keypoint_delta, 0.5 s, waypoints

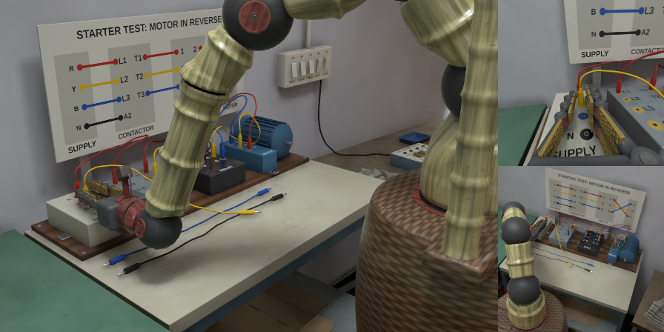R -352 470 1078, -67 8 74, 74 1 67, 19. Base. Camera 561, 0 35 93, 100 1 0

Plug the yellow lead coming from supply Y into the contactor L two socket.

R536465450507502510518512510 B500500500
